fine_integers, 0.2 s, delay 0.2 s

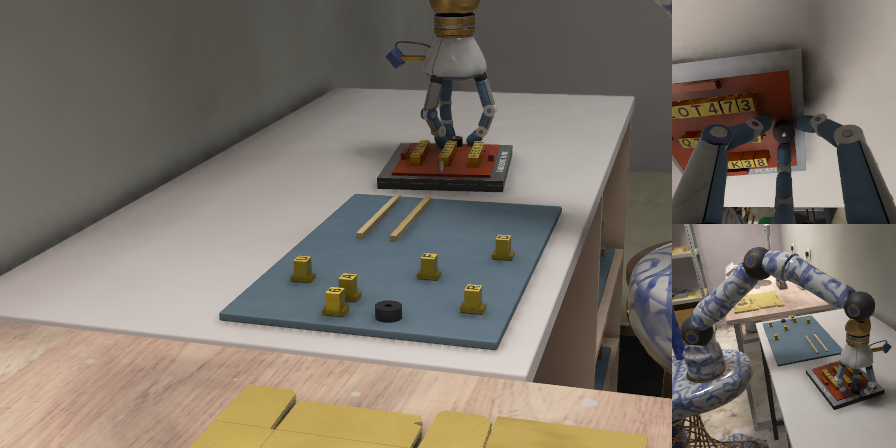R 512 -318 35, 0 0 -100, -50 -87 0, 35, tips 0 -25 147, 22 13 147, -22 13 147. Base. Camera 165 1185 395, 32 -90 -31, -94 -33 -3
51201,-31775,3528,-30340,8076,25,3493,0,-2521,14690,2225,1303,14680,-2190,1285,14685,0,0,0

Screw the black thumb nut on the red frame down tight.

51264,-31787,3412,-30337,8084,5,2234,0,-1768,14690,1623,940,14683,-1691,986,14686,-2,9,-1
